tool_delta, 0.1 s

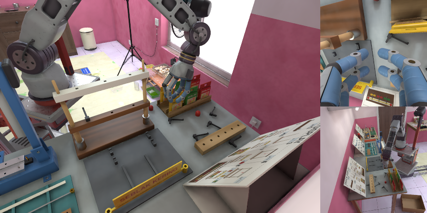R 55 421 567, -29 93 -22, 84 36 40, 15, tips 19 -16 147, 18 15 147, -18 16 146, -18 -16 146. Base. Camera 572, 1 64 77, 100 -1 0

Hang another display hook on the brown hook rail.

R446536524479509509501t500500500i500500500m500500500r500500500 B500500500
